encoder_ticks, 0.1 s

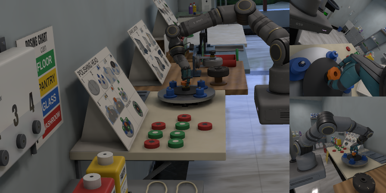R joints 57 56 64 84 165 -82 73, 456 -42 80, 0 -2 -100, -37 93 -1, 22, tips 13 15 104, 13 61 105, 5 38 53. Torso joints 535. Base. Camera 309 1897 581, 16 -95 -27, -99 -15 -6
2701,2681,2778,3003,3924,1118,2875,22,13,15,104,13,61,105,5,38,53,535,0,0,2048

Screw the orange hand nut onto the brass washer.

2877,2681,2891,3174,3887,1354,3171,6,14,29,101,14,49,102,5,37,53,536,0,0,2048
